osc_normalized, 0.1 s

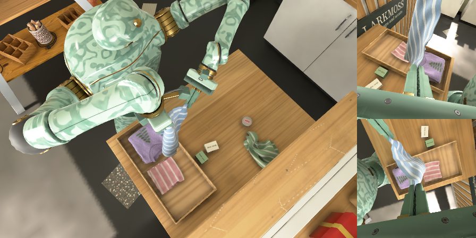R 463 -98 432, 5 9 -99, 97 -23 3, 2. L 441 48 287, 14 -80 -58, -99 -16 -3, 2. Base. Camera 648 -203 1011, -25 24 -94, 70 71 -1

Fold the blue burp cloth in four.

[-0.025, -0.010, -0.038, -0.053, 0.004, 0.030, 0.98, -0.011, 0.043, 0.037, 0.076, 0.013, -0.013, 0.94, 0.000, 0.000, 0.000]
